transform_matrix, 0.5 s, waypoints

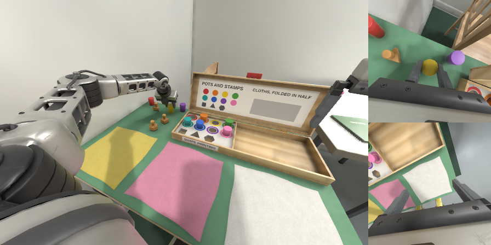R 452 -111 249, 0 0 -100, 0 -100 0, 110. L 592 502 53, 46 19 -87, 38 -93 0, 37. Base. Head 36 36. Camera 111 52 403, 65 48 -59, 59 -81 0
right matrix: 1.000 0.000 0.000 0.452 0.000 -1.000 0.000 -0.111 0.000 0.000 -1.000 0.249; gripper: 0.110
left matrix: 0.800 0.380 0.464 0.592 0.331 -0.925 0.186 0.502 0.500 0.005 -0.866 0.053; gripper: 0.037
base: 0.000 0.000 0.000
head: 0.628 0.629

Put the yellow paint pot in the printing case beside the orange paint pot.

right matrix: 1.000 0.000 0.001 0.452 0.000 -1.000 0.000 -0.112 0.001 0.000 -1.000 0.249
left matrix: 0.800 0.379 0.464 0.587 0.331 -0.925 0.185 0.483 0.500 0.005 -0.866 0.115; gripper: 0.032
head: 0.627 0.631
